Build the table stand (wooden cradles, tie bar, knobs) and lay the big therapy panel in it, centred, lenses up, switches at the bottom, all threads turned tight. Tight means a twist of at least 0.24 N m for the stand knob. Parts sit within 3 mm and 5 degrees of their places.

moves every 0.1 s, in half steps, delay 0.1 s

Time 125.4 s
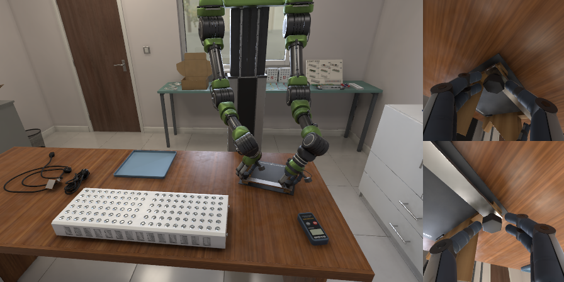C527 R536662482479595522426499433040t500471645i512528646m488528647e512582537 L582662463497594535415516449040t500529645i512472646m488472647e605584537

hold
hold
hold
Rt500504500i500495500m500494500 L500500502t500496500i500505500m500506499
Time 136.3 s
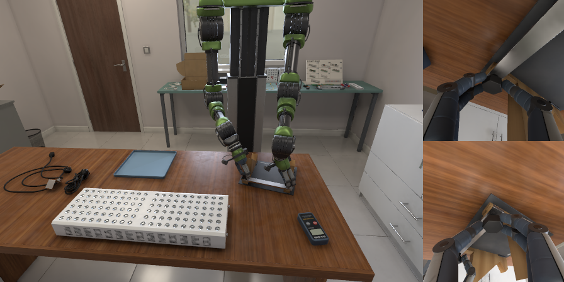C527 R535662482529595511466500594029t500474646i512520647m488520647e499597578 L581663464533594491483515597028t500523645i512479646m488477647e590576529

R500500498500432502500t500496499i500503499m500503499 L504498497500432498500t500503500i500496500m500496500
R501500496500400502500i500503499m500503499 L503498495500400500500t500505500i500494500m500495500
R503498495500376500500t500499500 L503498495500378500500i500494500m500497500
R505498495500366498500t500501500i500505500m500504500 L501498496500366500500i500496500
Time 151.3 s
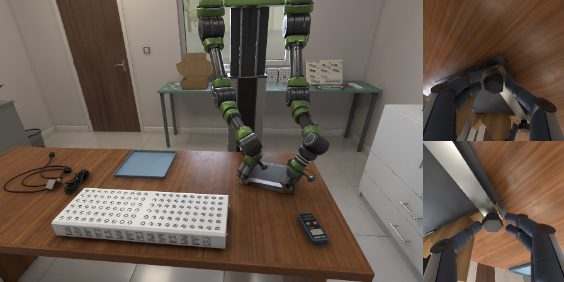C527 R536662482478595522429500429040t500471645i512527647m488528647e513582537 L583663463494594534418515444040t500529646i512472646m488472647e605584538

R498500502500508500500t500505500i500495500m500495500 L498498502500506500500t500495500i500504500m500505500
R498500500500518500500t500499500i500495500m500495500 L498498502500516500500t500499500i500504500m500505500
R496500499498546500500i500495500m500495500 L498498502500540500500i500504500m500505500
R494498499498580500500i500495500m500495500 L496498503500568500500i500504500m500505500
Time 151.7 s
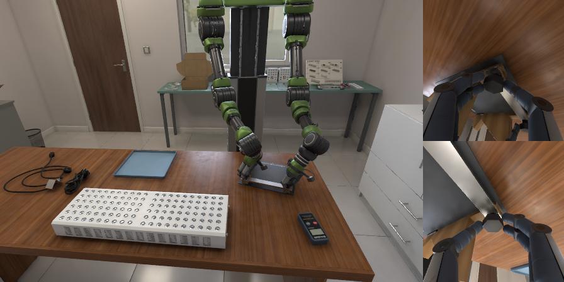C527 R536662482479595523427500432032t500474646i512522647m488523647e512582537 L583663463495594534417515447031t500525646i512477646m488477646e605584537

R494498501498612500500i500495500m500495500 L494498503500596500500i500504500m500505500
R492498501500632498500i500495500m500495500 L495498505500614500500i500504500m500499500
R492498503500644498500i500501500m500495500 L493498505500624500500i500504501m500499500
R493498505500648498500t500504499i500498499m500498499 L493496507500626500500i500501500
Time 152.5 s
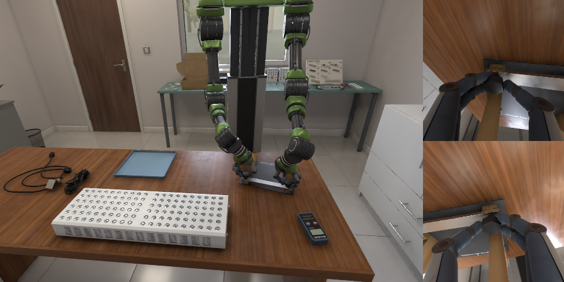C527 R534662482519595525422499563025t500474645i512515646m488518647e500596567 L582663463531594515422516561027t500525645i512482646m488481647e594571522

R501496504496604499500m500488496 L501496508502588500500t500489497i500508497m500509497
Lt500488496i500509497m500510497
Rt500509498i500493498m500489497 L503496504t500487496i500510497m500511497
Rt500510497i500492497m500488496 Lt500488496
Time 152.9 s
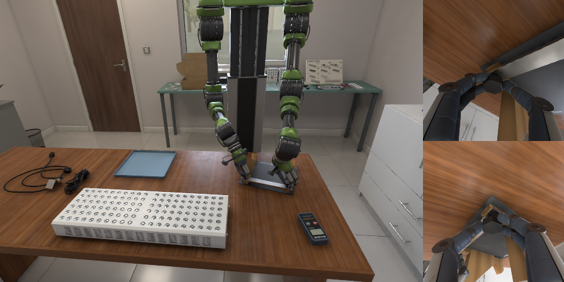C527 R534662483529595511465500594024t500475645i512515646m488518647e499597578 L582663464534594501456515589026t500524645i512481646m488480647e591572524

Rt500511497i500491497
Rt500510497m500487495
Rt500505499i500495499m500493498 Lt500494498i500505498m500506498
R502498498500498500500t500499500i500499500m500499500 Lt500499500i500501500m500501500
R502498498500490500500t500498500i500501500m500501500 L503496504498490500500t500502500i500499500m500498500
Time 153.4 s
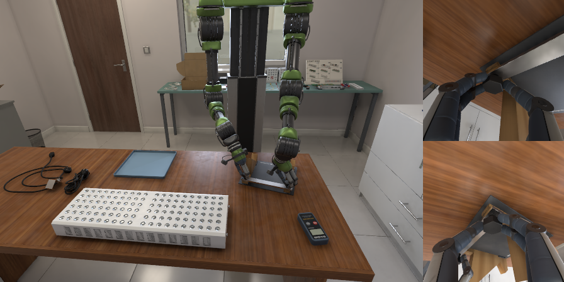C527 R534662483529595510468500595025t500475645i512516646m488519647e499597579 L582663464534594500459515590027t500524645i512481646m488480647e591572524

R504498497500476500500t500497500i500502500m500502500 L502496502498478500500t500503500i500497500m500497500
R504500499500450500500t500496500i500503500m500503500 L502498500498456500500t500504500i500497500m500497500
R504500499500416500500t500495500i500509499m500508499 L504498497500426500500t500504500i500493499m500494499
R504500497500388500500t500498500i500510499m500507499 L503498495500402500500t500501500i500493499
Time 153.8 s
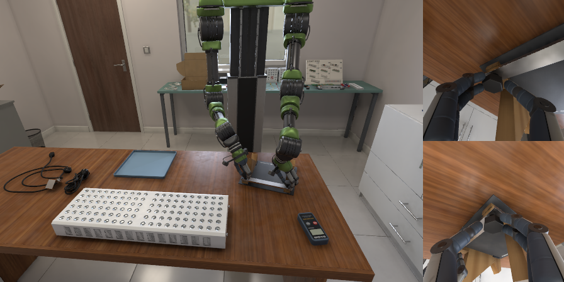C527 R535662482527595515453500589033t500472645i512520647m488523647e499597576 L582663464534594504447515584034t500528645i512477647m488476647e592572524

R503498495498370500500t500501501i500508500 L504498497500388500500i500494500
R505496495500364500500t500501501i500503501m500501500 L504498497500384500500i500498500
R508494499500362498500t500501500 L504498499500382500500t500500501
R508494501500362498500 L506496499500382500500i500501500
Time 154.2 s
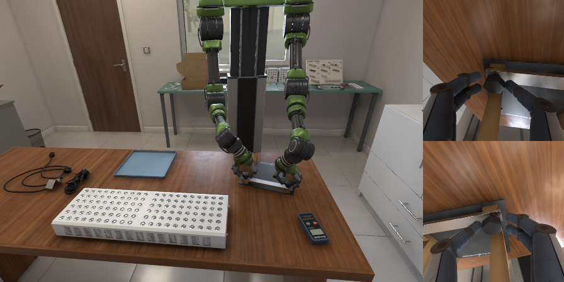C527 R535663482508595529405499530040t500471646i512528647m488528647e502592555 L582663463525594525407516532040t500529645i512471646m488472646e598572522

R507494503500362498500 L506496501500382500500
R507496503500362500500 L504498501500382500500
R507496503502362500500 L505498503500382500500t500500499
R505496503502386500500 L505498503498402500500
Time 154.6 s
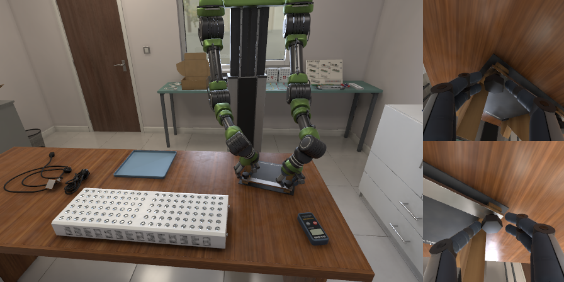C527 R535663482488595528406499465040t500471645i512528647m488528647e507587544 L582663463508594534404516477040t500529646i512472646m488472646e602578528

R505496503502426500500 L503496504498436502500
R503496504502464500500
L498498502500490500500
hold
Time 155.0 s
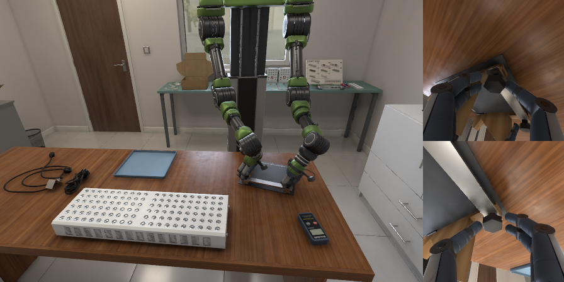C527 R536662482478595522429500429040t500471645i512528647m488528647e512582537 L583663463494594534418515444040t500529645i512472646m488472646e605584538

hold
R498500502t500504500i500495499m500496500 Lt500497500i500504500m500503500
R498500502500504500500i500494499m500495500 L498498502500502500500t500496500m500504500
R498500502500508500500t500504501i500494500m500495500 L498498502500506500500t500496500i500504500m500504500
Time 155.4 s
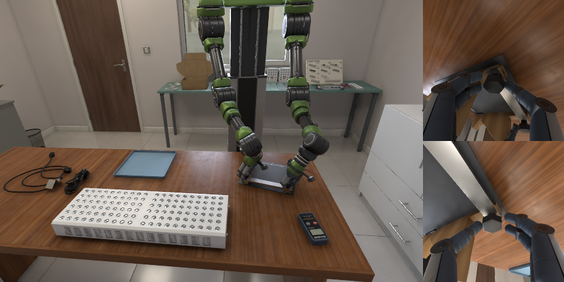C527 R536662482478595522429500429034t500474645i512525647m488525647e512582536 L583663463495594535418516445036t500527645i512475646m488474646e605584537

R498500500500518500500t500499500i500495500m500495500 L498498502500514500500t500501500i500504500m500504500
R496500501498546500500t500499500i500495500m500495500 L498498502500540500500i500504500m500504500
R496500499498580500500i500495500m500495500 L496498501498566500500i500504500m500504500
R494498501498612500500i500495500m500495500 L494498501498592500500i500504500m500504500
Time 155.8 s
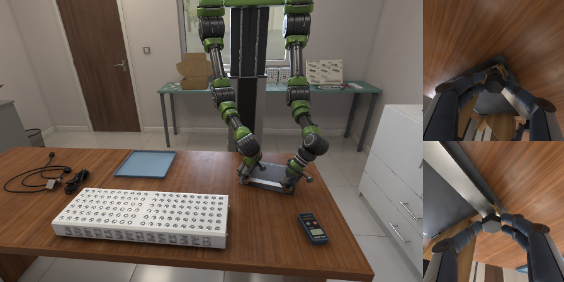C527 R536662482481595524420499440030t500473646i512520647m488521647e512582537 L583663464499594535412516454032t500528645i512479646m488478646e605583536

R492498501500632498500t500504499i500499499m500498499 L494498503500608500500i500504500m500499500
R492498503500644498500t500509497i500496498m500496498 L492496503500618500500t500498500i500501500m500501500
R494498503500648498500t500515496i500493497m500493497 L493496505500622502500t500494499i500504499m500504499
R494496503500650498500m500492497 L493496507500624502500t500490498i500506498m500507498
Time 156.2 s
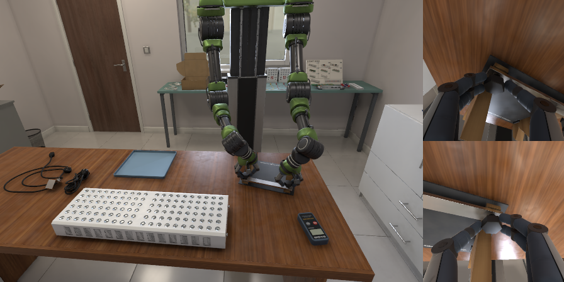C527 R535663482501595531400499506027t500473645i512518646m488518646e505589547 L582663463518594529402516510031t500527645i512480647m488479646e601576526

R494496503498650498500t500514496i500492497 L495496509500624502500t500494499i500504499m500504499
R495496505498650498500t500513496 L497496508500624500500t500493498i500504499m500504499
R495496505498642500500 L499496508502616500500t500493498m500505499
R496494503496602499500 L499496508502584500500t500491497i500506498m500507498
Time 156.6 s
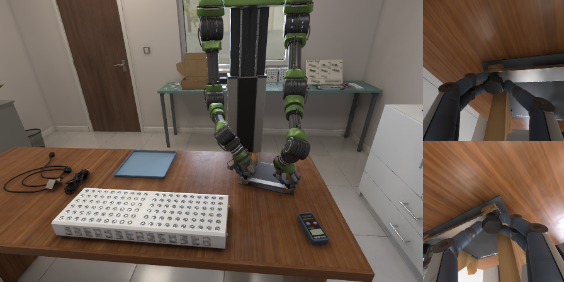C527 R535663483525595518445499583026t500475645i512518646m488518646e500597572 L582663464533594508436516575028t500526645i512482646m488480646e593571522

R498494500496558499500 L501496506502548500500t500490497i500507498m500508498
R498496498 Lt500489497i500508498
Lt500488497i500509497m500510497
hold
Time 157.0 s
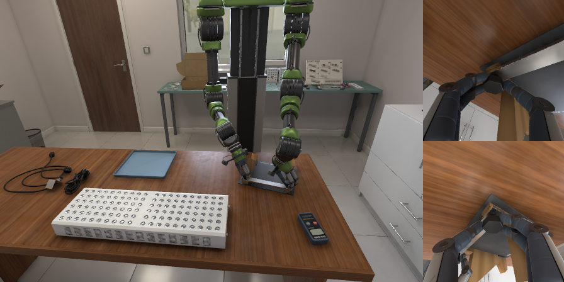C527 R535663483530595510467500594026t500475645i512518646m488519646e499597578 L582663464534594502453515587027t500525645i512482646m488480646e591572523

Li500509497
Rt500506499i500495499m500495499 Lt500494499i500505499m500505499
R498496498500496502500t500499500i500499500m500499500 L503496504500496500500t500501500i500500501m500501500
R498496498500488502500t500498500i500501500m500501500 L503496504500490500500t500502500i500498500m500499500
R498498498498476502500t500497500i500503500m500503500 L502498502500478500500t500503500i500497500m500497500
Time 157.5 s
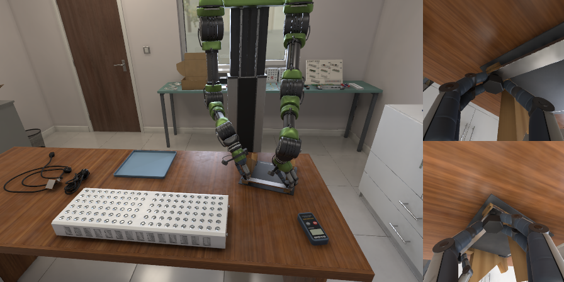C527 R535662482530595510466500594029t500474645i512520647m488521647e499597578 L582663464534594503452515587030t500527645i512481647m488479647e591571523

R500498498498450502500t500497500i500504500m500503500 L502498502498458500500t500503499i500496499m500496499
R500500498500416502500m500503500 L502498498498430500500t500503500
R501500496500386502500t500500499m500502499 L502498498500406500500t500499500i500498500
R503498495500370500500t500501500i500503500m500503500 L503498495500392500500i500498500m500499500
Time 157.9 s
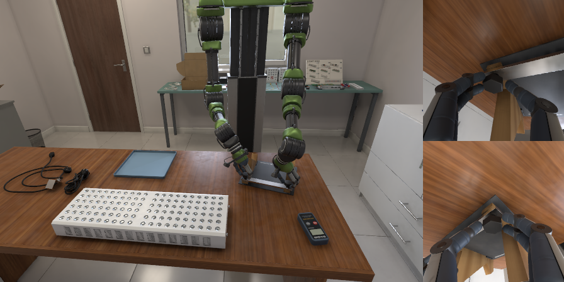C527 R535663482525595518442500581035t500471645i512523647m488524647e500597573 L582663464533594510433515573036t500529645i512477646m488476646e593570522

R506496497500364500500t500501500i500504500m500503500 L504498497500388500500i500499500
R508496499500362498500t500499501m500503500 L504498499500388500500t500501500i500496500m500497501
R508496501500362498500 L504498501500388500500t500501500
R507496503500362498500 L506496501500386500500
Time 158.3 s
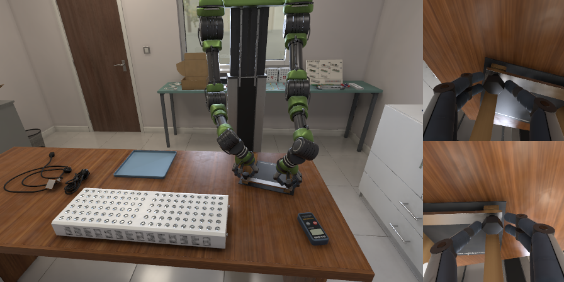C527 R535663482503595530401499511039t500471646i512527647m488527647e503590551 L582663463519594529402516514038t500529645i512474646m488474647e600573524

R507494503500362500500 L505496503500386500500
R507496503500362500500 L505496503500386500500m500499500
R507496503502386500500 L503498504500406502500
R505496503502426500500 L503498504498440502500
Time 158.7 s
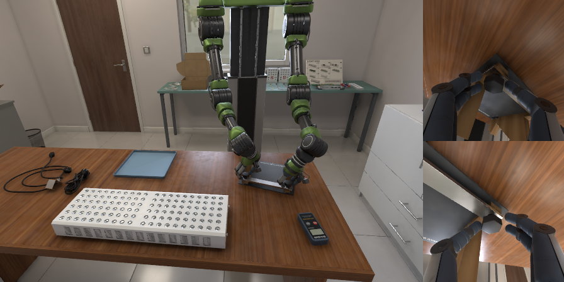C527 R535663482483595525415499448040t500471646i512527647m488528647e509585541 L582663463502594535409516461039t500529645i512473646m488473647e604580532

L500498502
hold
L498498502500498498500
hold
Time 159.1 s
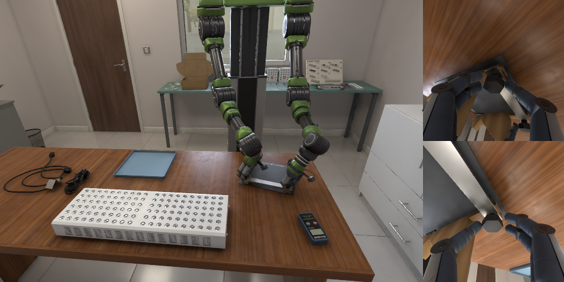C527 R536662482478595522429500429040t500471646i512527647m488528647e512582537 L582663463494594534418515445039t500529645i512473646m488472647e605584537

hold
R500498502500500500500 L500498502500500500500
Rt500505500i500496500m500496500 Lt500497500i500504500m500505500
Rt500506500i500495500m500495500 Lt500496500i500505500
R498498502500502500500t500501500i500495500m500495500 L500498502500502500500m500505500
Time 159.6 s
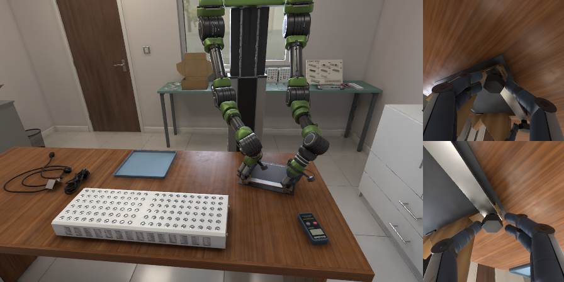C527 R536662482478595522429500429037t500472646i512526647m488526647e512582536 L583663463495594534418516445036t500527645i512474646m488474647e605584537

R498498502500508500500i500495500m500495500 L498498502500506500500t500496500i500505500m500506500
R498498502500518500500i500495500m500495500 L498498502500516500500t500501500i500505500m500506500
R498500500500546500500i500495500m500495500 L496498503500540500500i500505500m500501499
R496500501500580500500i500495500m500495500 L496498503500570500500i500505500m500500499
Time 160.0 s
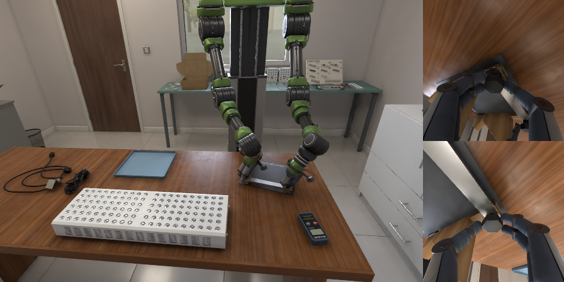C527 R536662482479595523425500433031t500472646i512520647m488520647e512582537 L583663463496594535416516449030t500526645i512480647m488479647e605584537

R494500501500612500500i500495500m500495500 L494498501500598500500t500497500i500502500m500504499
R492500501500632500500t500504499i500499499m500498499 L494498501500616500500t500491498i500505498m500508498
R492498503500644498500t500509498i500496498m500495498 L492496503500626502500t500487496i500509496m500511497
R493498507500648498500t500513496i500493497m500491497 L493496505500630502500t500487496i500511496m500511497
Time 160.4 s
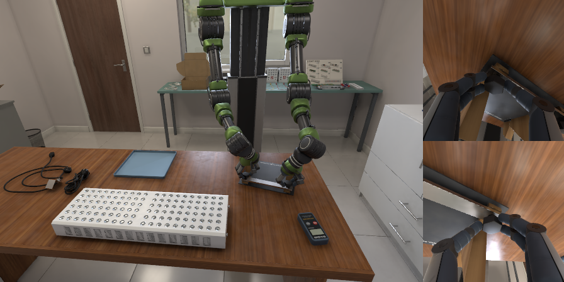C527 R535663481494595530401499486027t500473646i512517646m488518647e507587543 L582663463514594532401516497028t500525645i512480647m488480647e602577528

R495498507498650498500t500513496i500492497m500490496 L493494507500632502500
R495498507498650498500t500513496i500491497m500489496 L495494509500632502500m500511497
R497498508498652498500 L496494511500632502500
R497496507498644498500 L497494510500624500500
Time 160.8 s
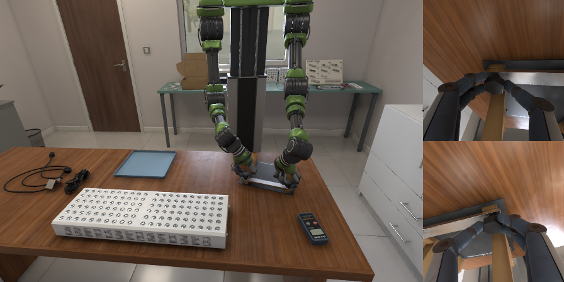C527 R535663482518595525422499562024t500475645i512515646m488518646e501594562 L582663463531594514423516562027t500524645i512481647m488480647e595570521

R501496504498604498500 L497494510502590500500t500490497i500509497m500510497
L499494508502552500500t500489497i500510497m500511497
R502496500498524498500 Li500511496m500512496
L501496504i500512496
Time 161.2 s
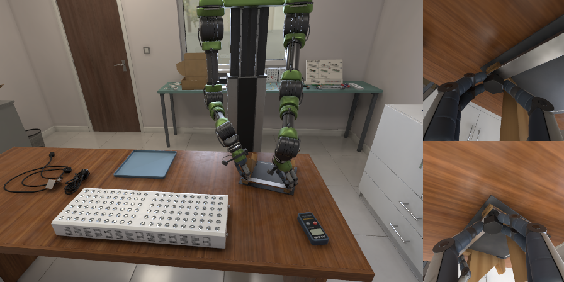C527 R535663483529595511466500594024t500476645i512516646m488519646e499597577 L582663464534594499461515591027t500524645i512479647m488479647e591573525

hold
R502496500498500500500t500511497m500487496
hold
R502496500498498500500t500505499i500495499m500493498 Lt500495499i500506498m500506498
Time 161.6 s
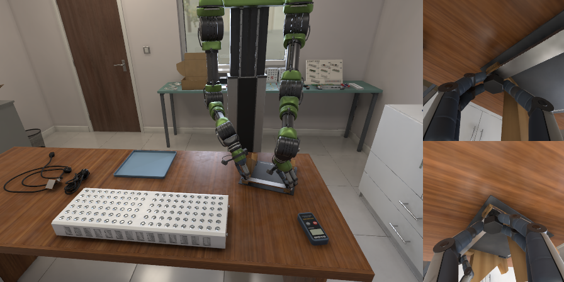C527 R535663483529595510468500595024t500476645i512516646m488519647e499597579 L582663464534594499463515592027t500524645i512479647m488480647e591573525

R502496500500496500500t500500499i500499500m500499500 L501496504500496500500t500501500i500501500m500501500
R502496500500488500500t500499500i500501500m500501500 L501496504500490500500t500501500i500498500m500499500
R502498498500476500500t500497500i500503500m500503500 L500496502500478500500t500503500i500497500m500498500
R502498498500450500500t500496500i500503499m500503499 L502498500498456500500t500504500i500497500m500497500
R504500497500416500500t500495500i500509499m500507499 L502498498498426500500t500504500i500494499m500494499
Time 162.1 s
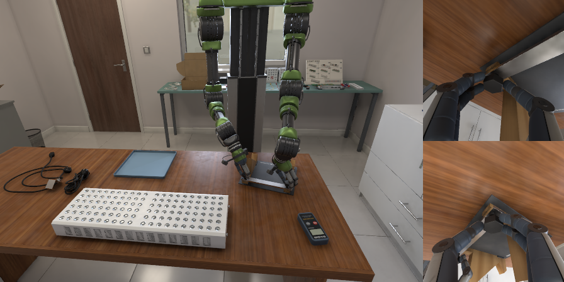C527 R535662482528595512461500592030t500474645i512519647m488522647e499597576 L582663464534594501457515589033t500526645i512476647m488476648e591572523

R504498497500388500500t500498500i500509500 L504500497500400500500t500502500i500495499
R506498497500370500500 L504498497500386500500i500497499m500497499
R506496497500364498500 L504498497500380500500
R506496499500362498500 L504498499500380500500
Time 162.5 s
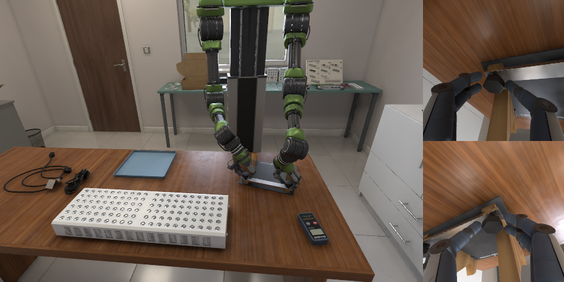C527 R535663482518595524422499563040t500471645i512527646m488527646e501595565 L582663463531594515423515562040t500529645i512472647m488472647e594569520

R506496501500362498500 L504498501500380500500
R506496501500362500500 L506496501500380500500
R508496503500362500500 L507496503500380500500
R507496503502362500500 L507496503500380500500
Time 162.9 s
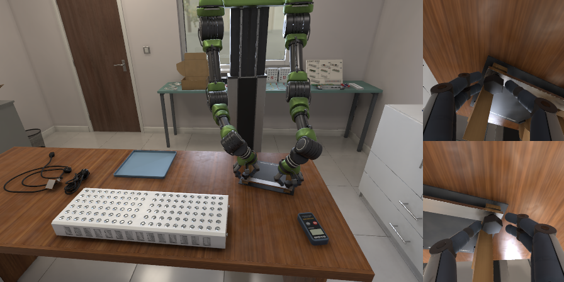C527 R535663482497595530400499492040t500471645i512528646m488528646e505589547 L582663463516594531401516502040t500529645i512472646m488472646e601575526

R507496505502386500500 L505498503500400502500
R505496503502426500500 L501498504500436502500
hold
hold
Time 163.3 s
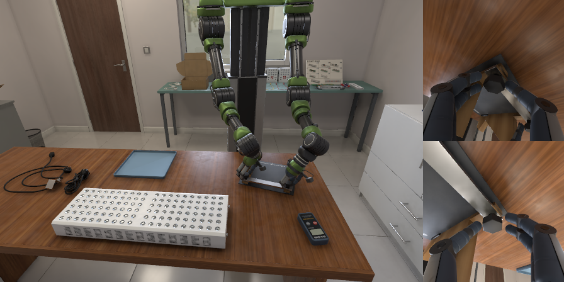C527 R536662482479595522427499431040t500471645i512528646m488528646e512582537 L583663464495594535417516447040t500529645i512472646m488472646e605584537

hold
hold
R498498502t500503500i500497500m500497500 Lt500497500i500504500m500504500
R498498502500502500500t500504500i500496500m500496500 L500498502t500496500
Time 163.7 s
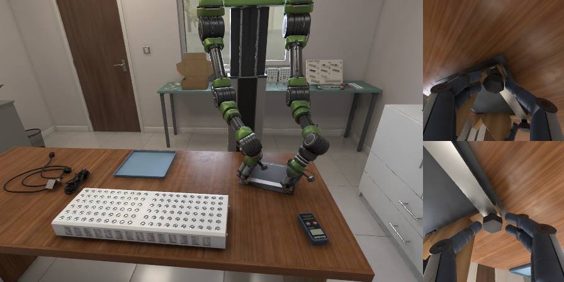C527 R536663482478595522429500429040t500471645i512528646m488528646e513582537 L582663463495594535418516445040t500529645i512472646m488472646e605584537

R498498502500506500500t500504500i500496500 L500498502500504500500t500496500i500505500m500504500
R498498502500516500500t500504500i500496500m500496500 L500498502500510500500t500501500i500504500m500504500
R496498501500544500500t500499500i500496500m500496500 L498498502500530500500i500504500m500504500
R496498499500576500500i500496500m500496500 L498498502498550500500t500501500i500504500m500504500
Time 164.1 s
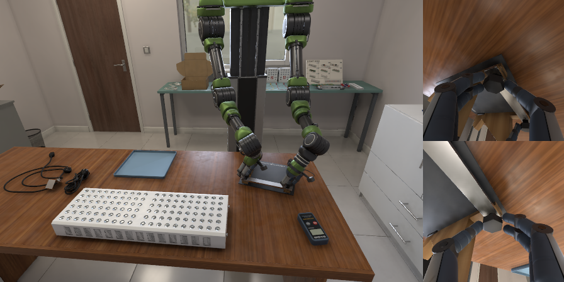C527 R536662482480595523424499435032t500474645i512523646m488523646e512583537 L583663463496594535415516449033t500528645i512478646m488478646e605583536

R494498499500606500500i500496500m500496500 L496498503498570500500i500504500m500504500
R492498501500624498500i500496500m500496500 L494498503500584500500i500504500m500504500
R492498503500634498500i500496500m500496500 L494498503500590500500i500504500m500504500
R494498503500636498500i500496500m500496500 L494496503500594500500i500504500m500499500
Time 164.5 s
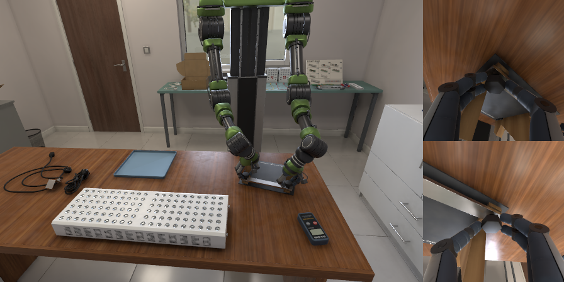C527 R535663482497595531400499492030t500471645i512518646m488519646e505588546 L583663464511594533402516488030t500528645i512481647m488481647e602578528

R494498503500638498500t500501500i500496500m500496500 L494496503500594500500t500496499i500503499m500503499
R495498505500638500500t500502500i500499500m500499500 L494496503500594500500t500491498i500506498m500507498
R497498507500640500500t500507498i500497498m500495498 L495496505500594500500t500487496i500509496m500510496
R499498508498632498500t500511497i500494498m500491497 L495496505500590502500t500489497i500510497
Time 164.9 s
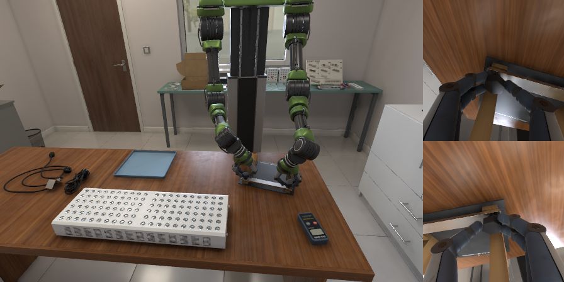C527 R535663482516595526416499555028t500472645i512516646m488519647e501594559 L582663464524594525407516532027t500526645i512482647m488481647e599572522

R501496506498596498500t500512496i500493497m500490496 L497496505500566502500t500489497i500511496m500511496
R503496504496556499500t500511497i500492497m500488496 Lm500511497
hold
hold
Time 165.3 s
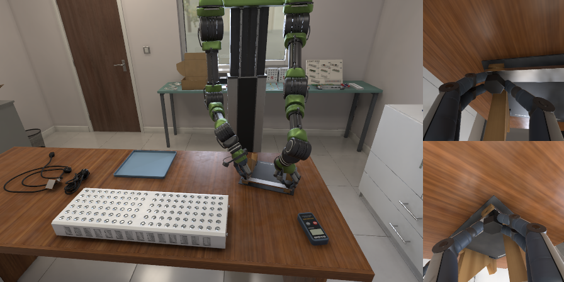C527 R534663482528595514454500589024t500476644i512515645m488519647e500597575 L582663464531594515423515562026t500524644i512482646m488482646e595569520

Ri500492497
hold
R502496500500496500500t500505499i500496499m500494498 Lt500495499i500506499m500505499
Rt500500499i500499500m500499500 Lt500501500i500501500m500501500
R504498499500486500500t500499500i500501500m500501500 L498496502500492500500t500501500i500499500m500499500
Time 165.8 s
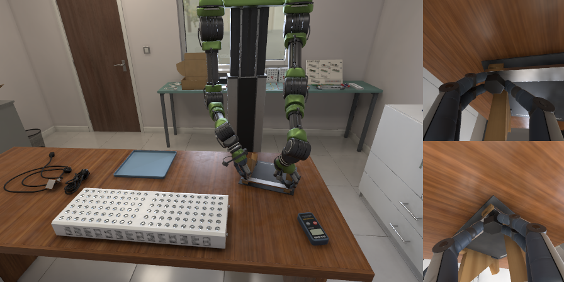C527 R534663482528595513456500590025t500475645i512515646m488519647e499597576 L582663464531594515423515563027t500525645i512481647m488481647e594569520

R504498499500472500500t500497500i500503500m500502500 L498496502500482500500t500503500i500497500m500498500
R504500499500442502500t500496500i500503499m500503499 L500498500498460500500t500504500i500497500m500497500
R504500499500402502500t500495501i500509500m500508500 L502498500498434500500i500497499m500497499
R504500497500370502500t500497501i500510500m500507500 L506498499500412498500t500500499m500497499
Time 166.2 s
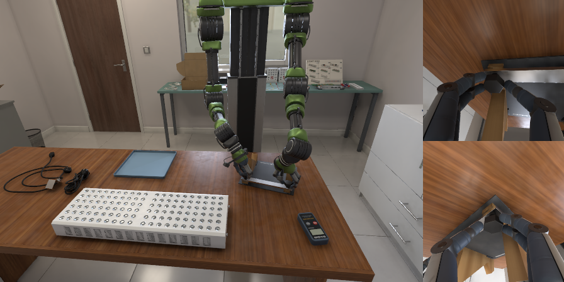C527 R535662482526595517445500583030t500473644i512519646m488522647e500597573 L582663464529594518419515556033t500528645i512478647m488478647e595569520

R506498497500352500500t500500501i500508501 L506498501500400500500t500498500i500496500m500496500
R508496497500344498500 L506498499500394500500t500499500i500495500m500495500
R508494499500342498500 L504498501500394500500t500500501
R508494501502342498500 L504498501500394500500m500498500
